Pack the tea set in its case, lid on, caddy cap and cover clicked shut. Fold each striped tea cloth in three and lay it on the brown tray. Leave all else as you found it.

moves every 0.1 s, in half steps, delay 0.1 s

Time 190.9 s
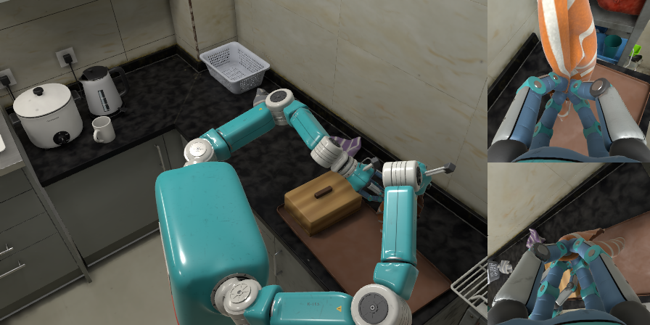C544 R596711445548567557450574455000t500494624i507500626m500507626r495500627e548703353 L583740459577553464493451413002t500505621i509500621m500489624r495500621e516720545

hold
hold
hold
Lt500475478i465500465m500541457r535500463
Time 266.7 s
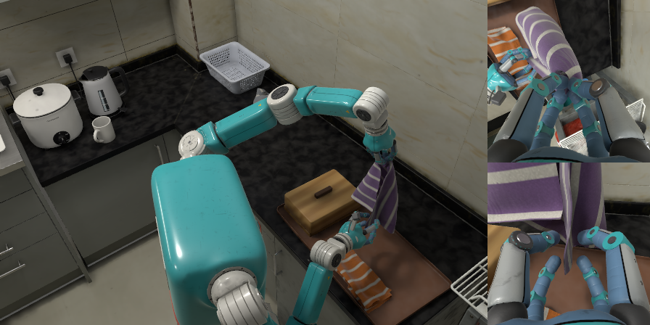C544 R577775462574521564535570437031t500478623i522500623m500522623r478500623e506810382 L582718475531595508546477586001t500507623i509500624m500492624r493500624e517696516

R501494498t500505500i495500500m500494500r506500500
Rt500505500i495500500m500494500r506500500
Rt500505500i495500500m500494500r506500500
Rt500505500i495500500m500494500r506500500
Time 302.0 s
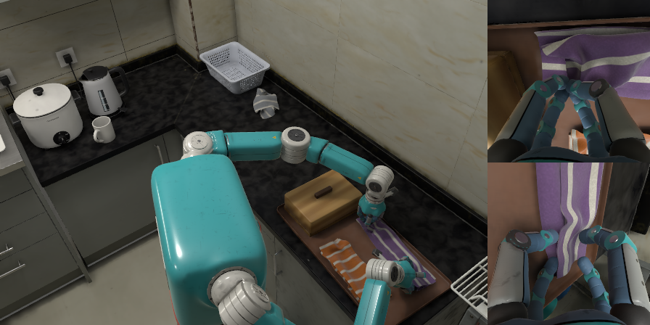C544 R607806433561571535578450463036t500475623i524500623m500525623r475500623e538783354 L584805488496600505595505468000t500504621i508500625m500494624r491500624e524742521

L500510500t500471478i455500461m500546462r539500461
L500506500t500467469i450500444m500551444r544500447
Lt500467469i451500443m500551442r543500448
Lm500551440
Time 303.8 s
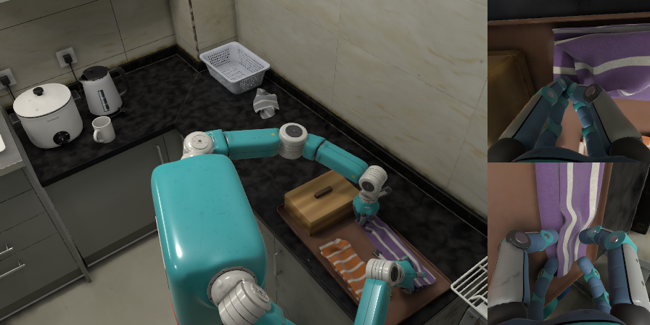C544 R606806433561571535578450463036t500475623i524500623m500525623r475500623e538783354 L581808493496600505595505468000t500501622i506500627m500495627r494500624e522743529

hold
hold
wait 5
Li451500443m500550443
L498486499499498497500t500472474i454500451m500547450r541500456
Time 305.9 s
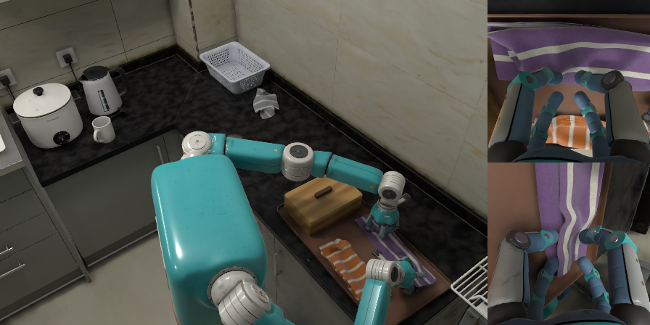C544 R606806433562571535578450463036t500475623i524500623m500525623r475500623e538783354 L591799473500600500596500473024t500518623i519500623m500481623r481500623e524739499

L501498503
hold
hold
hold
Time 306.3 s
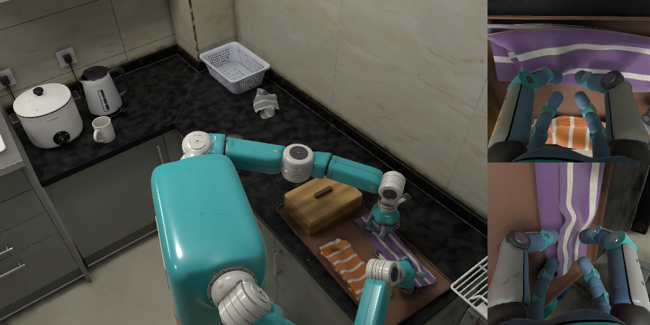C544 R606806433561571535578450463036t500475623i524500623m500525623r475500623e538783354 L592799473500600500596500473024t500518623i519500623m500481623r481500623e523739497

L496496505
L492496509
L488498517
L484498521
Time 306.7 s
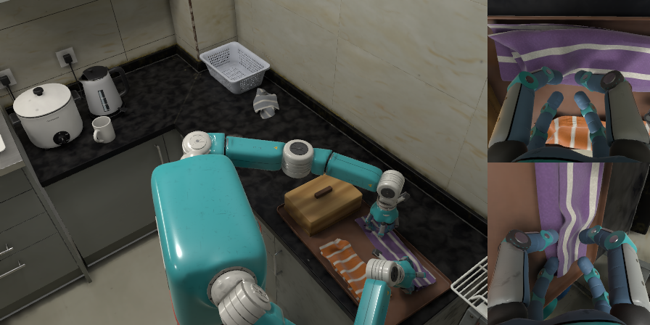C544 R607806433561571535578450463036t500475623i524500623m500525623r475500623e538783354 L591799475500600500596500473024t500518623i519500623m500481623r481500623e524739502

L483498523
L483498523
L484498521
L484496521
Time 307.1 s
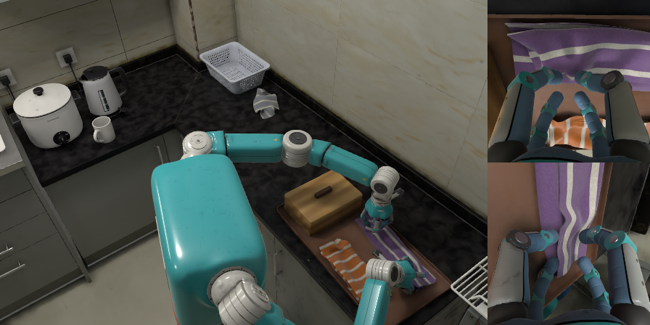C544 R607806433561571535578450463036t500475623i524500623m500525623r475500623e538783354 L588799480500600500596500473024t500518623i519500623m500481623r481500623e525739514

L484496521
L484498521
L486498518
L490496513
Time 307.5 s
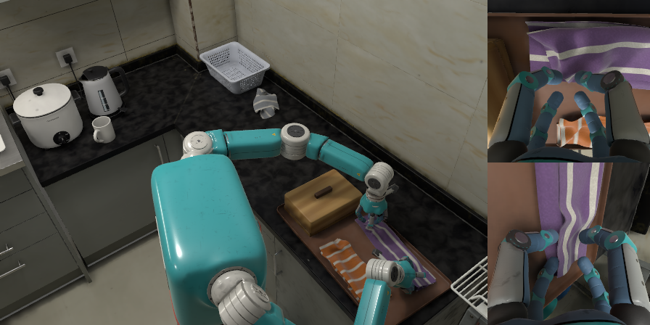C544 R607806433561571535578450463036t500475623i524500623m500525623r475500623e538783354 L585799485500600500596500473024t500518623i519500623m500481623r481500623e524739523

hold
hold
hold
L504498491497500497500
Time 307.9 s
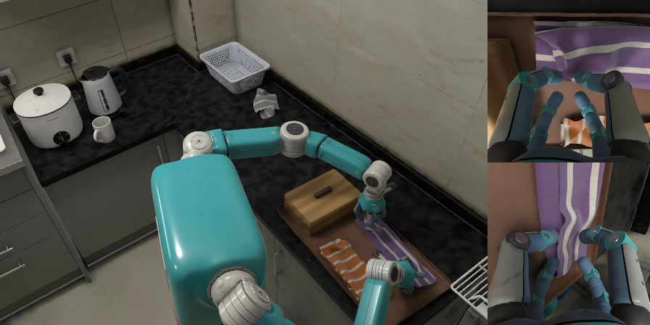C544 R607806433561571535578450463036t500475623i524500623m500525623r475500623e538783354 L584799486500600500596500473024t500518623i519500623m500481623r481500623e523739526

L508498482495500496500
L513498475496500494500
L517496470495500491500
L518496469495500491500
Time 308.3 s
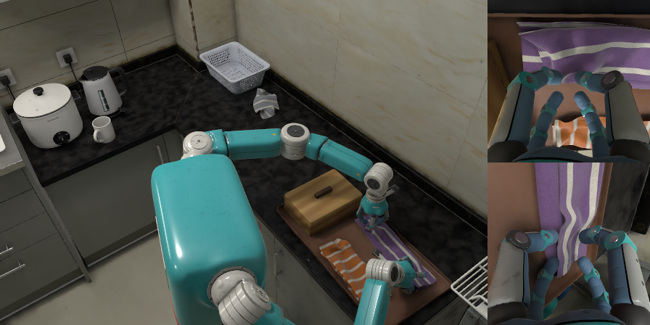C544 R607806433561571535578450463036t500475623i524500623m500525623r475500623e538783354 L586800482504600497596496473024t500518623i519500623m500481623r481500623e524739523

L516496468495500491500
L516496468495500491500
L517498470492500492500
L515502470494500493500
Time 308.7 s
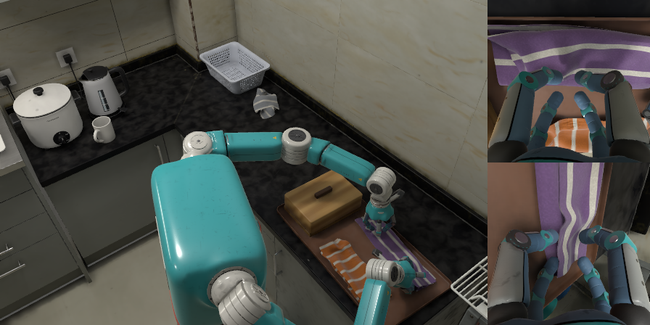C544 R606806433561571535578450463036t500475623i524500623m500525623r475500623e538783354 L590799475510599493596489474024t500518623i519500623m500481623r481500623e524739518

L517508472
L516516474499500497500
L514522478
L507524490
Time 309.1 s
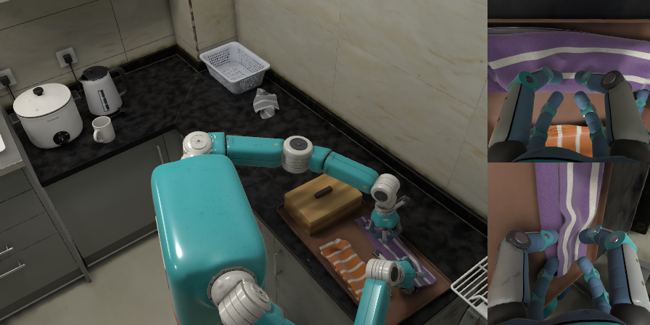C544 R607806433561571535578450463036t500475623i524500623m500525623r475500623e538783354 L594802469512599491595486474024t500518623i519500623m500481623r481500623e524741510

L498524499
L490518513
L483508523502500501500
L481502529503500503500
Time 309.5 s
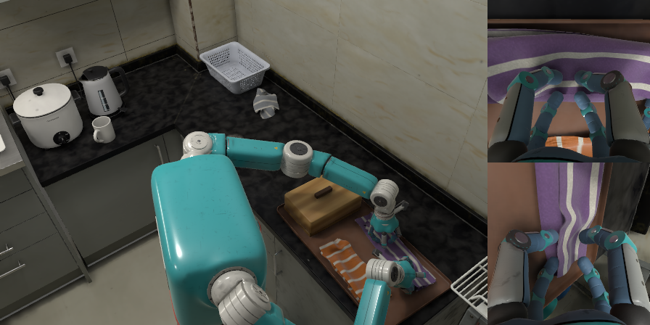C544 R607806433561571535578450463036t500475623i524500623m500525623r475500623e538783354 L594807470512599491596486474024t500518623i519500623m500481623r481500623e524744507

L478500530503500503500
L478498530503500503500
L480496531e497506542
L483496523501500503500
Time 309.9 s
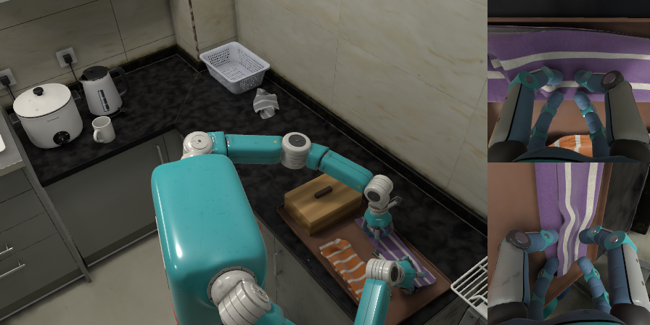C544 R607806433561571535578450463036t500475623i524500623m500525623r475500623e538783354 L590808476510599493596488474024t500518623i519500623m500481623r481500623e524744518

L488496517501500503500
L493496506
hold
hold
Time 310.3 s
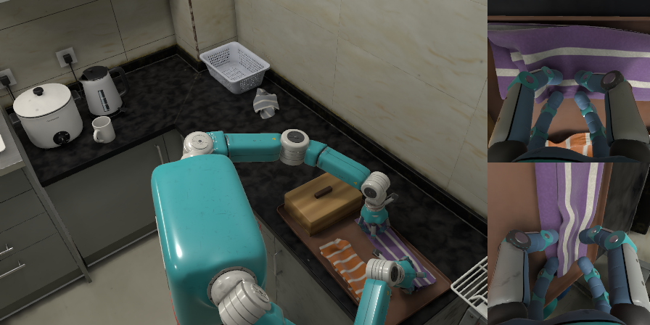C544 R606806433561571535578450463036t500475623i524500623m500525623r475500623e538783354 L588808479509599493596490474024t500518623i519500623m500481623r481500623e523745523

hold
L496496505
L493496510502500501500
L491498516
L490498518501500503500
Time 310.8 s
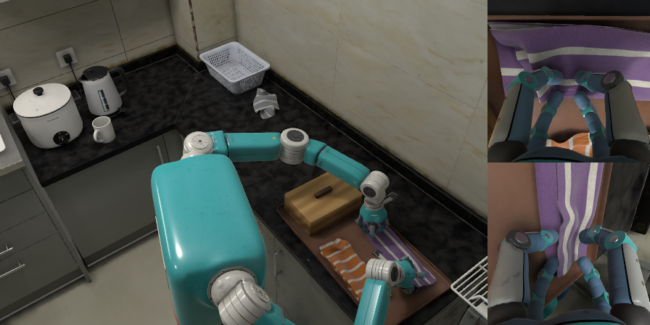C544 R607806433561571535578450463036t500475623i524500623m500525623r475500623e538783354 L587808481508599494596490474024t500518623i519500623m500481623r481500623e523745524

L488498517
L488496517501500503500
L489496519
L490498518502500501500
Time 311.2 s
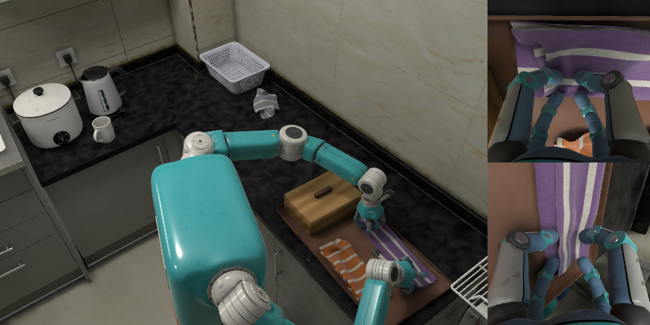C544 R607806433561571535578450463036t500475623i524500623m500525623r475500623e538783354 L585808485507600495596492473024t500518623i519500623m500481623r481500623e522745528

L488498517502500501500
L488498517501500503500
L488498519501500503500
L490496518
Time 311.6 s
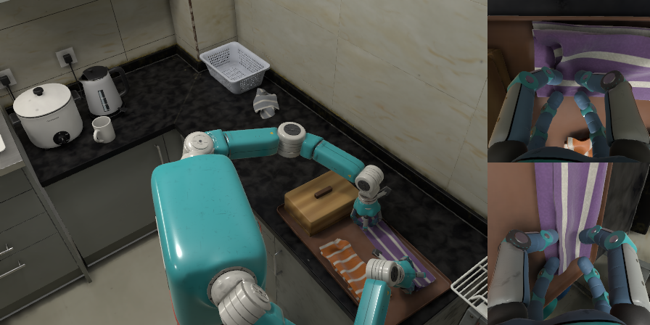C544 R606806433561571535578450463036t500475623i524500623m500525623r475500623e538783354 L583808489505600496596494474024t500518623i518500623m500481623r481500623e521744532

L492496514502500501500
L493496512
hold
L497498501
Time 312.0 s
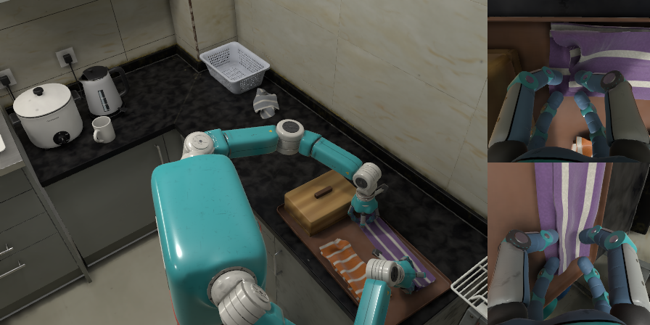C544 R607806433561571535578450463036t500475623i524500623m500525623r475500623e538783354 L581808492505600497596495473024t500518623i519500623m500481623r481500623e520744535

hold
hold
R496492498 L498486499
R495486498 L499472497
R493480495 L501456498
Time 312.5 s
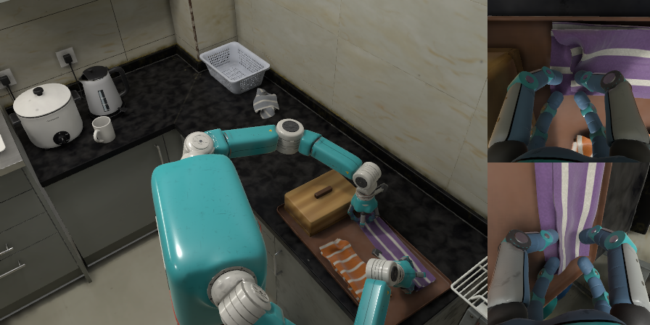C544 R606805433561571535578450463036t500475623i524500623m500525623r475500623e538783353 L581806492505600497596495473024t500518623i519500623m500481623r481500623e520744536

R492474494 L501446498500498500500t500504500i504500500m500496500r496500500
R491468492 L499432502502496501500t500508500i508500500m500492500r492500500
R488462488 L498420505502492501500
R485458485 L492412514503486499500
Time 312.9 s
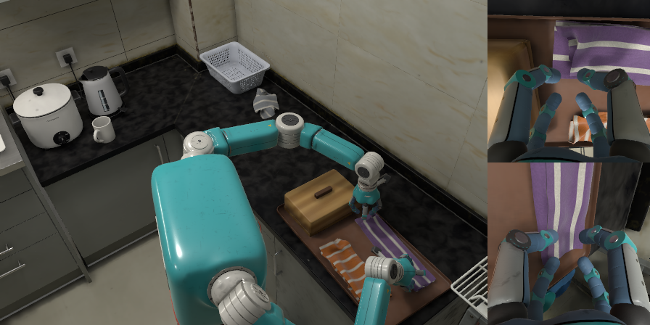C544 R605799432562571535578450463036t500475623i524500623m500525623r475500623e539781352 L581794492505600497597495475033t500524623i523500623m500477623r477500623e521738536

R482456481 L488410523503482499500
R484456482504502502500e503482477 L479422537503480499500
R486458481507502503500 L469440552503480499500
R490460483511500505500 L460464567503480499500
